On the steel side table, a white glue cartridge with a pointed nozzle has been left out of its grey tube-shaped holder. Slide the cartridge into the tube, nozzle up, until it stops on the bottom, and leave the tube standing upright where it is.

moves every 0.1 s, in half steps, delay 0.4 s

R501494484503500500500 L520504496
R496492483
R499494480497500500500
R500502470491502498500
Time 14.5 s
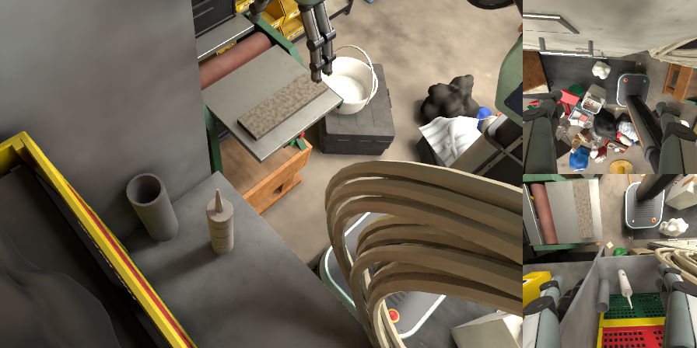C562 R516605363501600500566500425126t500425646i512574647m488574647e541565433 L639615230501600499433501574126t500575645i512426647m488426647e721551229

R495510461490504496500
R495512452486506495500
R496516442481510494500
R494520435477512493500
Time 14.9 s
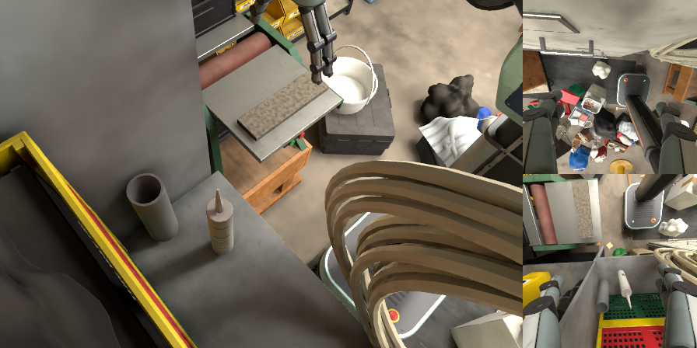C562 R516605362501600499566498425126t500425646i512574647m488574647e543559433 L639615230501600499433501575126t500575645i512426647m488426647e720549230

R493520431476514491500
R491522424471516490500
R487522423470518491500
R482522422470520491500
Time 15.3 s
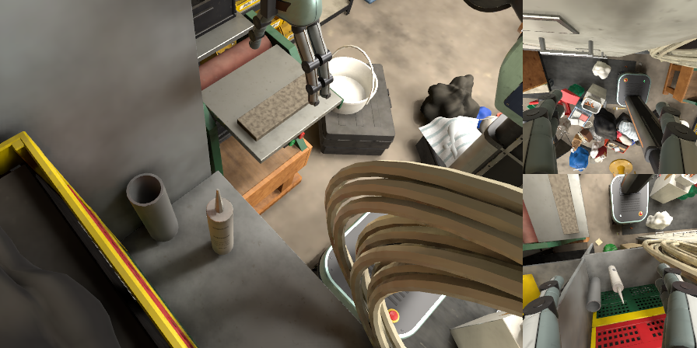C562 R515609353506599488561487422126t500425646i512574647m488574647e542558432 L639615230501600499433501575126t500575645i512426647m488426647e720549230

R478522426470524491500
R474520430470526491500
R472518433471524493500
R468516441473526494500
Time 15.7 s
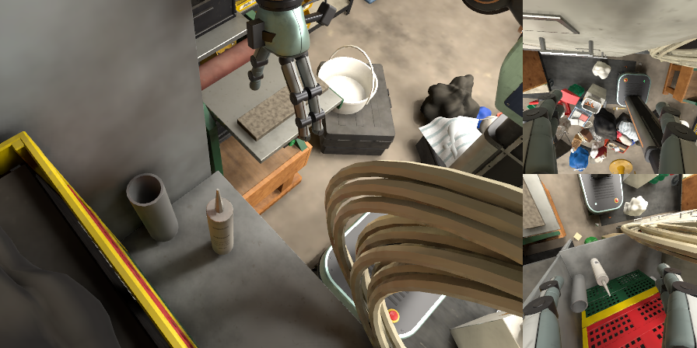C562 R513615339510593466549465420126t500425646i512574647m488574647e540558430 L639615230501600499433501575126t500575645i512426647m488426647e720549230

R468514449477526495500
R468514455477524495500
R469512463480522498500
R470510470483520498500
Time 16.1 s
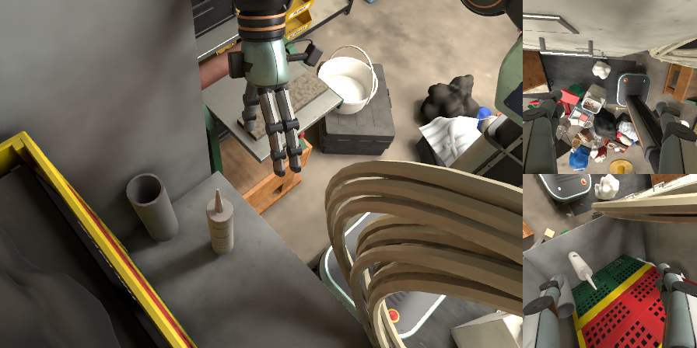C562 R507619326508584446531446422126t500425646i512574647m488574647e538555426 L639615230501600499433501575126t500575645i512426647m488426647e720549230

R476508478487516499500
R484506482492512500500
R491504486494508500500
R497502492
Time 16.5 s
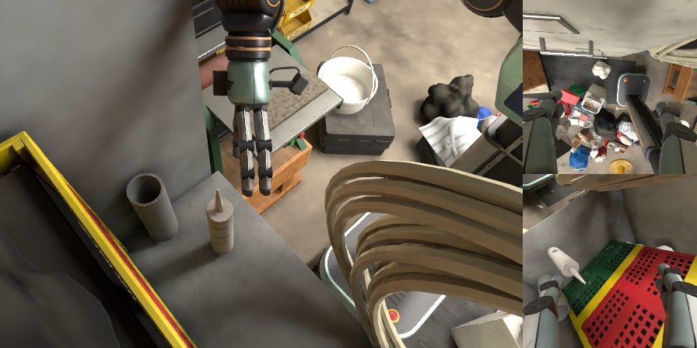C562 R500622318500574432515433427126t500425646i512574647m488574647e535556424 L639615230501600499433501575126t500575645i512426647m488426647e720549230

hold
hold
hold
hold
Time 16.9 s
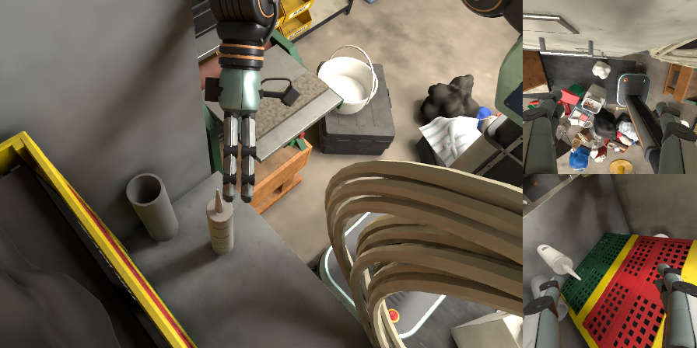C562 R496623316495570428509429430126t500425646i512574647m488574647e534555423 L639615230501600499433501575126t500575645i512426647m488426647e720549230

hold
R504500493
hold
hold
R503500494
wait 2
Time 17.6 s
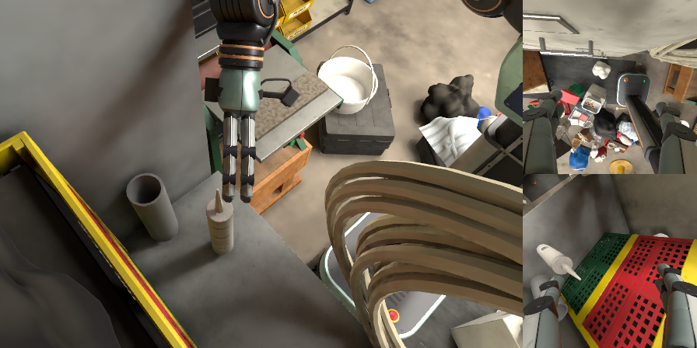C562 R496623316495569428509429430126t500425646i512574647m488574647e534556423 L639615230501600499433501575126t500575645i512426647m488426647e720549230

R503502494
R505504491497502497500
R508506485491504495500
R512508481487506491500
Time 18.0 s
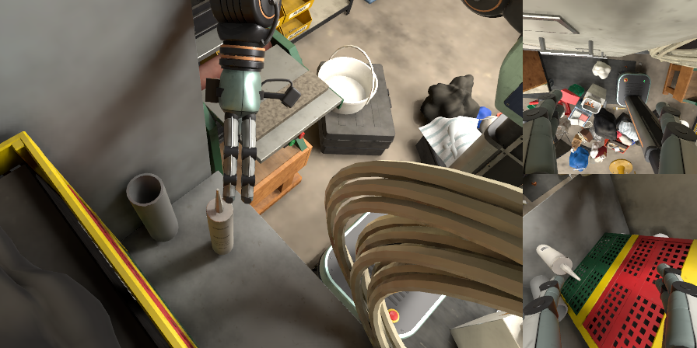C562 R496623316495570428509429430126t500425646i512574647m488574647e534555422 L639615230501600499433501575126t500575645i512426647m488426647e720549230

R516510477481508488500
R516512474477512484500
R517514472475516480500
R520514472474518479500
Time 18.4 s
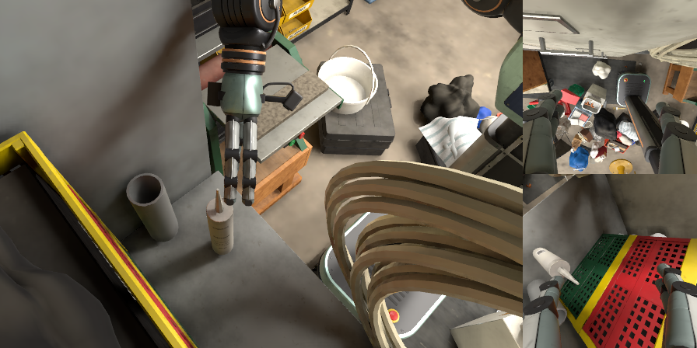C562 R497624314496567425506426433126t500425646i512574647m488574647e534557423 L639615230501600499433501575126t500575645i512426647m488426647e720549230

R519514471469520477500
R516514474465522473500
R513512477465526468500
R510512480466528466500
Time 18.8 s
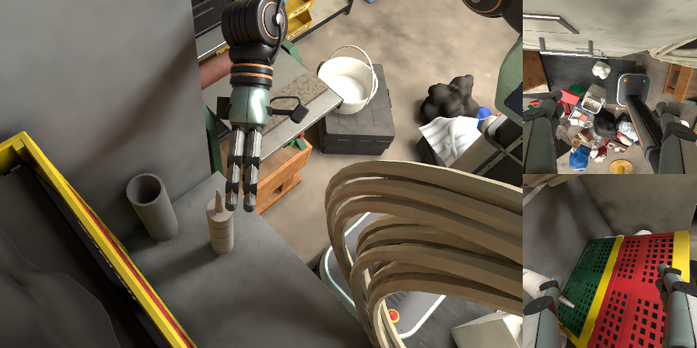C562 R501627310496553415489416447126t500425646i512574647m488574647e533566426 L639615230501600499433501575126t500575645i512426647m488426647e720549230

R508514483466528466500
R504516487463532463500
R498520493463536461500
R497522497467536462500
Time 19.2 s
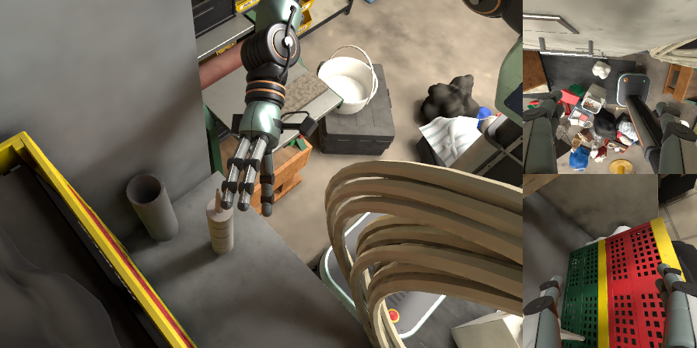C562 R504628306489532406462411475126t500425646i512574647m488574647e536584431 L639615230501600499433501575126t500575645i512426647m488426647e720549230

R494526503469540460500
R493530507470542459500
R496534513474542460500
R498538520476540461500
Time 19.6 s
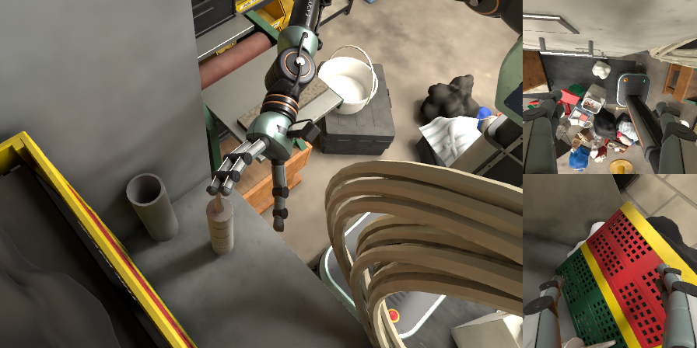C562 R503631307471511405436424510126t500425646i512574647m488574647e546607434 L639615230501600499433501575126t500575645i512426647m488426647e720549230

R501542525477540463500
R504542531480540463500
R507540531483536465500
R510542531484534470500
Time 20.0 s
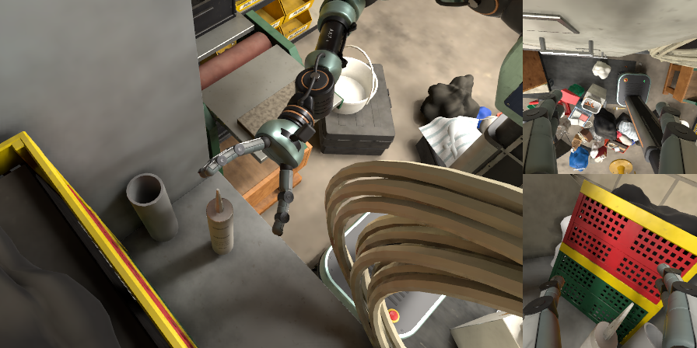C562 R501637313446505416426451545126t500425646i512574647m488574647e562627433 L639615230501600499433501575126t500575645i512426647m488426647e720549230

R513540531487530472500
R515536528489526476500
R515532522491522481500
R513526515494518483500
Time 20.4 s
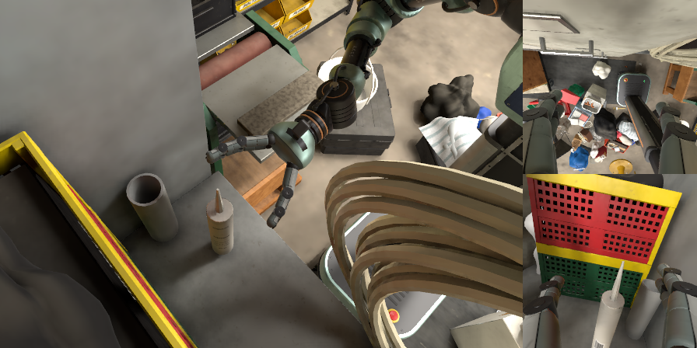C562 R500646322426511434433480571126t500425646i512574647m488574647e579638431 L639615230501600499433501575126t500575645i512426647m488426647e720549230

R513520509495514487500
R510514504498508493500
R507508498500504497500
hold
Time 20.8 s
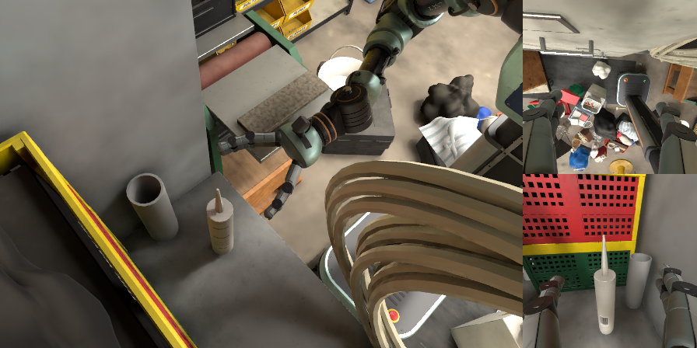C562 R502654330418519447445496584126t500425646i512574647m488574647e592642427 L639615230501600499433501575126t500575645i512426647m488426647e720549230

hold
hold
R496500478499498501500t500508500i500492500m500492500
R487500461497496506500t500512500i500488500m500488500
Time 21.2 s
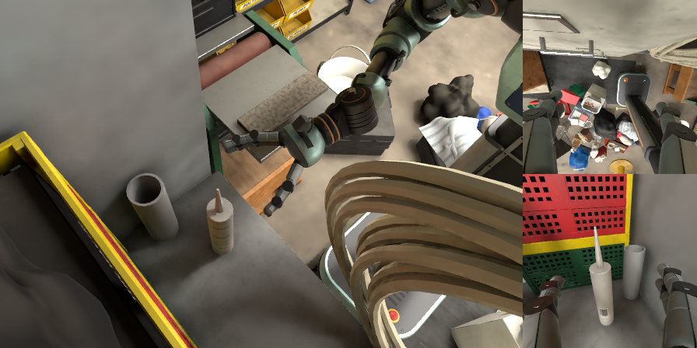C562 R503656332416523451450500587126t500425646i512574647m488574647e596644426 L639615230501600499433501575126t500575645i512426647m488426647e720549230

R474500449496498507500t500511500i500489500m500489500
R465502446496498507500t500509499i500490499m500490499
R464504456t500507500i500489500m500489500
R469506469t500506500i500489500m500489500
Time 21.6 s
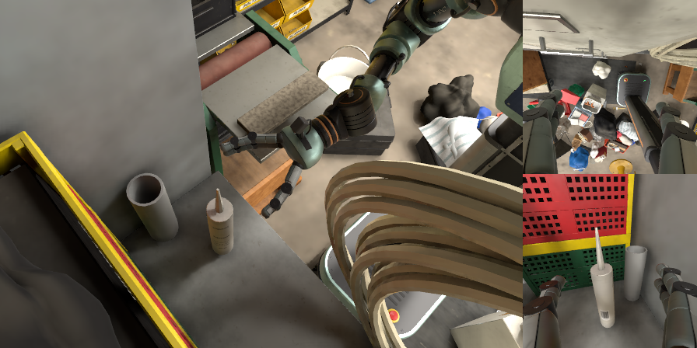C562 R502655330416521450449500586123t500429646i512569647m488569647e597645424 L639615230501600499433501575126t500575645i512426647m488426647e720549230

R482504481t500506500i500488500m500488500
R494502489t500507500i500489500m500489500
R500500494t500507500i500489500m500489500
Rt500508500i500488500m500488500
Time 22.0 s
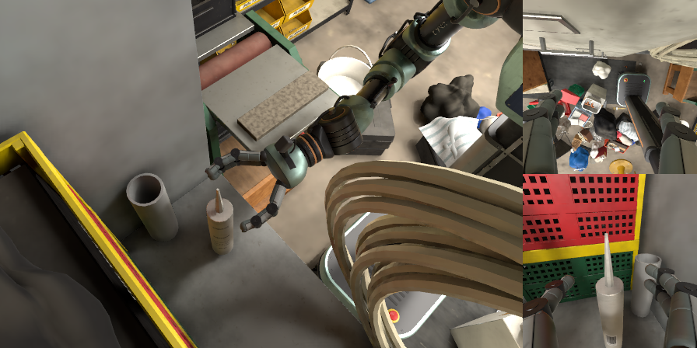C562 R494656320416517449448500586097t500441646i512555647m488555647e596654410 L639615229501600499433501575126t500575645i512426647m488426647e720549230

Rt500508500i500488500m500488500
Rt500509500i500488500m500488500
Rt500509500i500488500m500488500
Rt500509500i500495500m500495500
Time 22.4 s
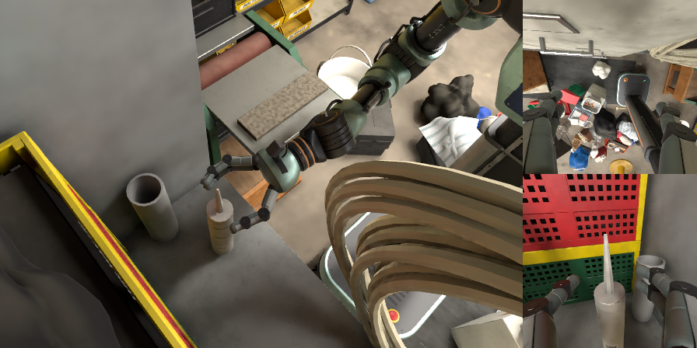C562 R491656319416517449448500585077t500449646i512542647m488542647e593655407 L639615230501600499433501575126t500575645i512426647m488426647e720549230

Rt500512500i500494500m500494500
Rt500512500
Ri500499500m500499500
Rt500508498i500492498m500492498
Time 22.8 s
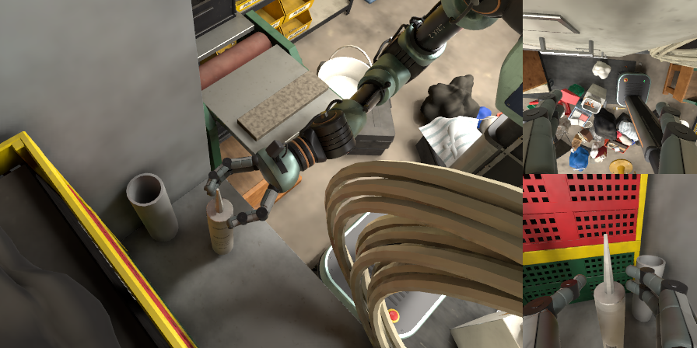C562 R491656319416517449448500585053t500459646i512529647m488529647e593655407 L639615230501600499433501575126t500575645i512426647m488426647e720549230

Rt500504500i500495500m500495500
Rt500505500i500495500m500495500
Rt500504501i500496501m500496501
Rt500505500i500495500m500495500
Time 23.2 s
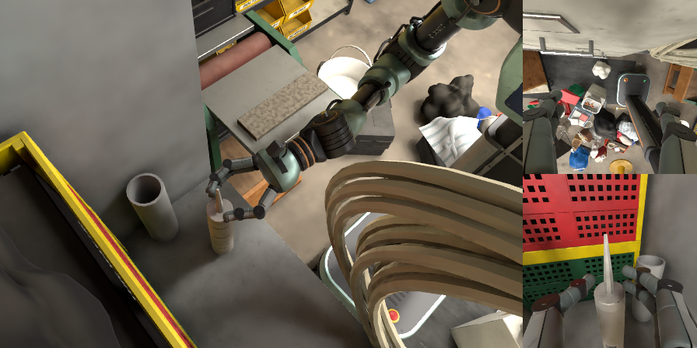C562 R491656319416517449448500585037t500471646i512525647m488525647e593655407 L639615230501600499433501575126t500575645i512426647m488426647e720549230

Rt500505500i500495500m500495500
Rt500506500i500494500m500494500
Rt500505500i500495500m500495500
Rt500505500i500495500m500495500
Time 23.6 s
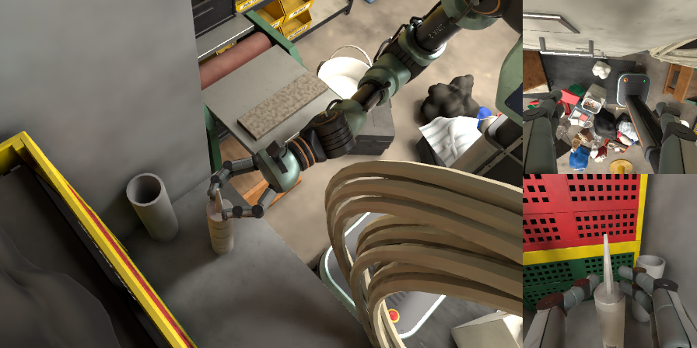C562 R491656319416517449448500585025t500477646i512519647m488519647e593655407 L639615230501600499433501575126t500575645i512426647m488426647e720549230

Rt500505500i500494500m500494500
Rt500501500i500495500
Rt500503499i500498499m500497499
Rt500513495i500492496m500491496
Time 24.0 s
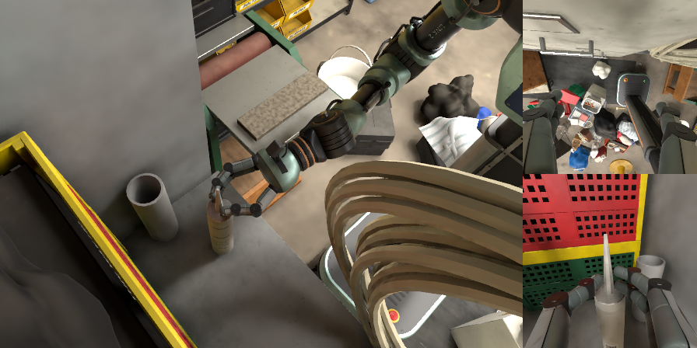C562 R491656319416517449448500585013t500483646i512513647m488513647e593655407 L639615230501600499433501575126t500575645i512426647m488426647e720549230

Rt500523489i500486492m500485492
Rt500526486i500481491m500481490
Ri500482491m500481490
R504496496i500481491m500480490
R504488496
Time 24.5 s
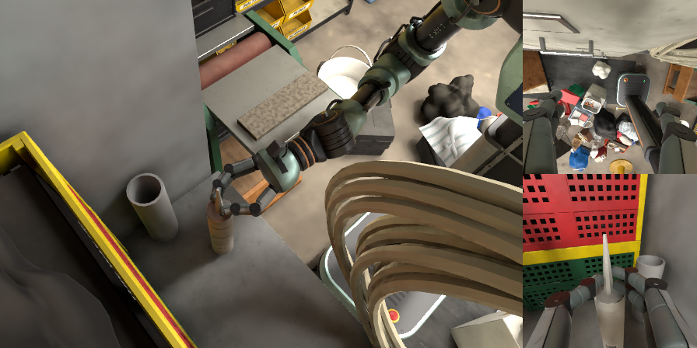C562 R491656319416517449448500585009t500484646i512510647m488511647e593655407 L639615230501600499433501575126t500575645i512426647m488426647e720549230

R504474493
R504458493
R504436490500502500500
R501422487500504500500
